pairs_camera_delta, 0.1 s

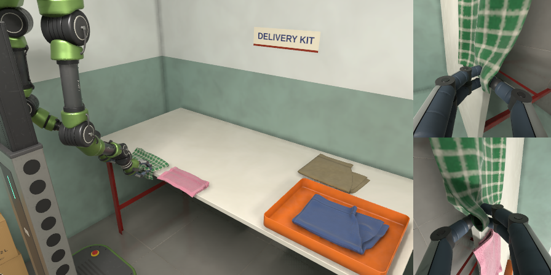R -314 169 1708, 59 15 79, 31 -95 -5, 0, tips 0 -9 144, 12 6 147, -12 6 145. L -483 109 1840, 59 15 79, -30 95 5, 0, tips 0 9 146, 12 -7 148, -12 -6 147. Base. Camera 1704, -2 -90 -43

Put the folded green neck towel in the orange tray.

R: position x=-2 y=+7 z=+2 rotation rx=+1.1 ry=+0.3 rz=-0.8 thumb thumb_x=+0 thumb_y=+26 thumb_z=-15 index index_x=+0 index_y=-22 index_z=-12 middle middle_x=+0 middle_y=-19 middle_z=-10 | L: position x=-1 y=+8 z=+1 rotation rx=+1.1 ry=+0.3 rz=-0.8 thumb thumb_x=+0 thumb_y=-30 thumb_z=-18 index index_x=+0 index_y=+25 index_z=-14 middle middle_x=+0 middle_y=+23 middle_z=-13 | base forward=+0 left=+0 turn_left=+0.0
